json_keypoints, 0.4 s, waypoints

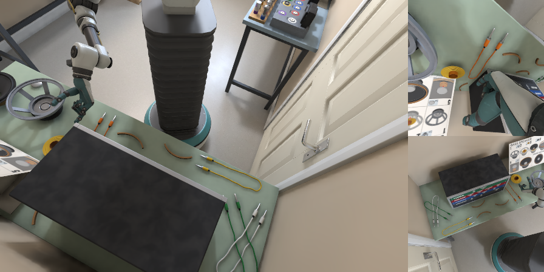R 408 -465 959, 78 -62 -8, 24 41 -88, 57, tips 15 -3 124, 15 96 125, 6 44 74, -10 40 66, -21 39 60. Base. Camera 892 -109 1632, -44 18 -88, 17 98 12
{"arm": {"points": [314.7, -390.9, 968.1, 399.0, -481.2, 993.0, 417.9, -449.2, 925.2], "thumb": [15.2, -2.6, 124.3], "index": [15.2, 95.6, 125.1], "middle": [5.7, 43.9, 74.4], "ring": [-10.0, 40.2, 66.4], "little": [-21.0, 39.0, 60.0]}, "base": [0.0, 0.0, 0.000]}

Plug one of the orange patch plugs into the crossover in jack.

{"arm": {"points": [333.1, -381.0, 969.1, 406.5, -477.3, 949.8, 417.4, -447.9, 910.3], "thumb": [15.8, 15.6, 106.8], "index": [16.2, 75.0, 107.4], "middle": [5.7, 43.9, 74.3], "ring": [-10.7, 40.4, 66.3], "little": [-20.7, 39.1, 59.9]}}
